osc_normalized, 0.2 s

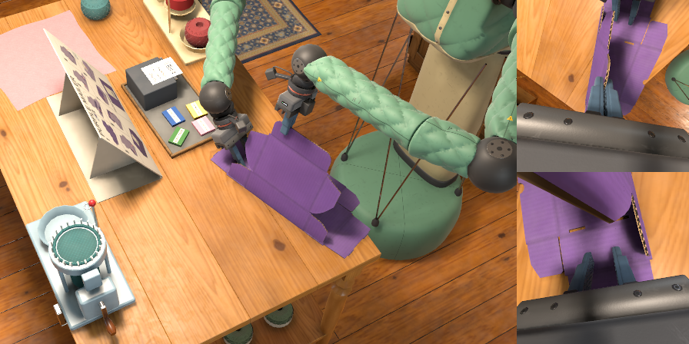R 742 -68 18, -12 57 -82, 98 21 0, 30. L 695 27 219, 28 6 -96, -94 -20 -28, 2. Base. Camera 1530 852 1641, -39 -43 -81, -79 61 6

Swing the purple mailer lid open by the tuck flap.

[0.000, 0.000, 0.000, 0.000, 0.000, 0.000, 0.45, 0.233, 0.045, 0.064, -0.049, 0.216, 0.001, 0.99, 0.000, 0.000, 0.000]
